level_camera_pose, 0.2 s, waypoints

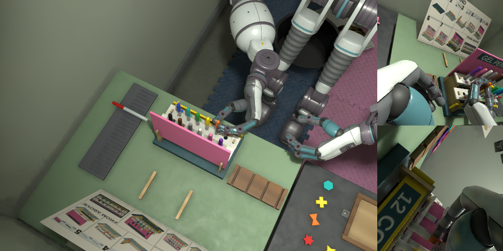R 86 996 401, -89 -12 -44, 44 -3 -90, 6, tips 22 44 153, 31 70 155, 6 71 155. L 308 983 378, -65 47 60, 51 -31 80, 40, tips 21 -28 153, 30 -88 155, 6 -88 154. Camera 1147, -1 93 37, 100 1 0
R521749350411488456544497410006t500500500i500500500m500500500 L577746344435547560551469580040t500500500i500500500m500500500

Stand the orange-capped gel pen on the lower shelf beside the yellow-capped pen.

R521752350411488456544497410000t503524491i498484494m501493497 L577746345435547560551469580040t500501500
